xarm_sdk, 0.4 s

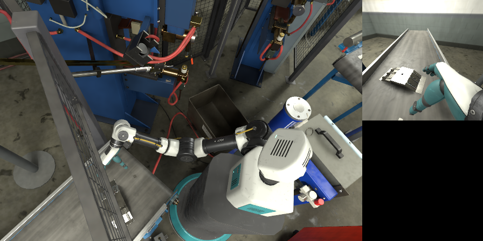R 584 64 997, -36 47 -80, 70 71 10, 96, tips 15 -12 123, 21 106 124, 4 106 125, -13 107 122, -28 104 102. Camera 317 256 2114, 2 -44 -90, -97 -24 9
arm.set_servo_cartesian([584.3, 63.5, 997.1, 172.6, -35.9, 139.7])
arm.set_gripper_position(850)
arm.move_thumb(15.0, -12.1, 123.0)
arm.move_index(21.1, 105.7, 124.2)
arm.move_middle(4.0, 106.3, 125.3)
arm.move_ring(-12.5, 106.7, 121.6)
arm.move_little(-28.1, 104.4, 102.2)

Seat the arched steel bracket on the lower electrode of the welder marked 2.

arm.set_servo_cartesian([575.3, 148.0, 974.1, 171.5, -43.9, 143.7])
arm.move_thumb(14.9, -12.0, 123.1)
arm.move_index(21.1, 105.6, 124.3)
arm.move_ring(-12.6, 106.7, 121.6)
